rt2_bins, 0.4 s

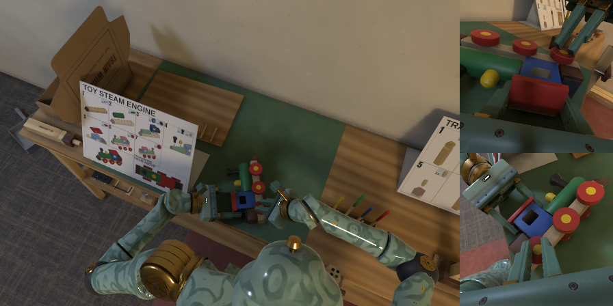R 406 152 95, 4 64 -77, 100 -5 1, 16. L 393 235 37, 54 -79 -28, -83 -56 0, 67. Base. Camera 56 59 1131, 40 23 -89, 48 -88 -1

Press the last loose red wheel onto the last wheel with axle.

0 128 128 118 127 127 128 218 128 128 128 128 128 128 122 128 128 128
